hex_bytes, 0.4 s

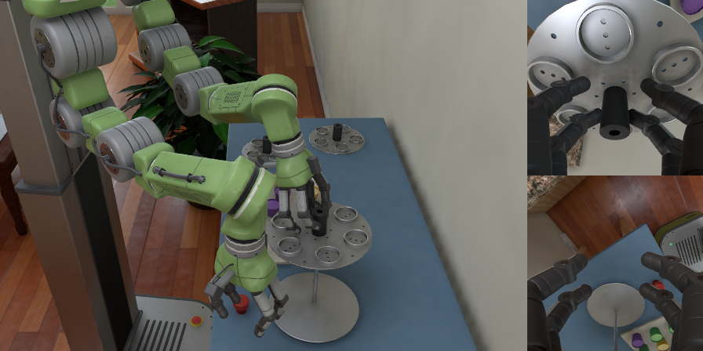R -27 685 578, 0 100 0, -85 0 53, 53, tips 18 -35 147, 18 34 147, -18 34 147, -18 -34 147. L 95 669 800, 30 94 -17, 49 0 87, 49, tips 18 33 147, 18 -33 147, -18 -19 145, -18 19 145. Base. Camera 919, 0 58 82, 100 0 0

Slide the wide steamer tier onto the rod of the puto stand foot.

80080080080080080094880080080080080080080080080080080080084C8008DC8008008009B3800800800800800800800800800800800800800800800
